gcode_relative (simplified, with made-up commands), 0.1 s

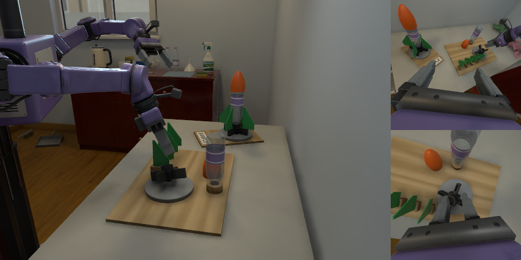R 501 -335 137, 38 -13 -92, 2 -99 15, 31. L 516 81 310, 41 -68 -61, -81 -58 10, 94. Base. Camera 437 -1103 486, 17 92 -36, 98 -18 0

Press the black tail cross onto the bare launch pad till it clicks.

T1 G91 G1 X0.1 Y3.4 Z-1.2 A-2.4 B1.5 C7.7 S43.0
